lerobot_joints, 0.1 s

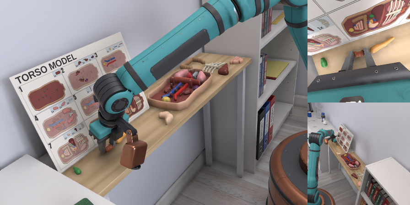R joints -32 23 92 -26 55 -107, 815 376 768, 36 -19 -91, -47 -88 0, 31. Camera 411 1032 1292, 29 -83 -47, -96 -26 -13
{"j1.pos": -31.9, "j2.pos": 23.0, "j3.pos": 92.2, "j4.pos": -25.7, "j5.pos": 54.6, "j6.pos": -106.8, "grip.pos": 28}

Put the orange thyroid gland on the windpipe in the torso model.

{"j1.pos": -31.8, "j2.pos": 22.4, "j3.pos": 91.3, "j4.pos": -25.2, "j5.pos": 56.1, "j6.pos": -107.8, "grip.pos": 26}
